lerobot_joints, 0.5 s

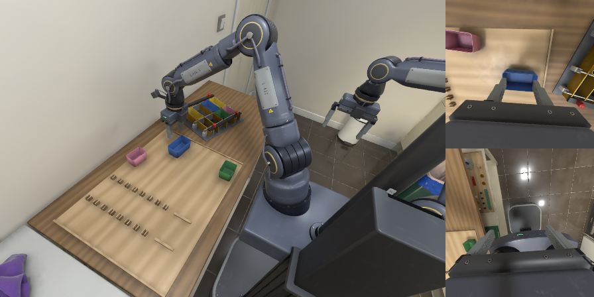R joints -43 25 12 99 -17 74 62, 305 52 283, 0 0 -100, 0 -100 0, 110. L joints 48 23 -44 94 20 50 -13, 116 640 110, 0 0 -100, 100 -8 0, 56. Torso joints 574. Base. Camera -434 251 695, 68 21 -70, 43 -89 15
{"right_j1.pos": -43.0, "right_j2.pos": 25.1, "right_j3.pos": 12.3, "right_j4.pos": 99.5, "right_j5.pos": -17.3, "right_j6.pos": 73.5, "right_j7.pos": 62.4, "right_grip.pos": 100, "left_j1.pos": 48.5, "left_j2.pos": 22.9, "left_j3.pos": -44.3, "left_j4.pos": 93.8, "left_j5.pos": 19.7, "left_j6.pos": 50.2, "left_j7.pos": -12.5, "left_grip.pos": 51, "t1.pos": 573.8, "forward.pos": 0.0, "left.pos": 0.0, "turn_left.pos": 0.0}

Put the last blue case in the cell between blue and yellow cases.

{"right_j1.pos": -43.0, "right_j2.pos": 25.2, "right_j3.pos": 12.3, "right_j4.pos": 99.5, "right_j5.pos": -17.3, "right_j6.pos": 73.5, "right_j7.pos": 62.4, "right_grip.pos": 100, "left_j1.pos": 51.4, "left_j2.pos": 27.0, "left_j3.pos": -40.5, "left_j4.pos": 99.5, "left_j5.pos": 24.4, "left_j6.pos": 41.1, "left_j7.pos": -16.4, "left_grip.pos": 51, "t1.pos": 573.8, "forward.pos": 0.2, "left.pos": 0.0, "turn_left.pos": 0.0}
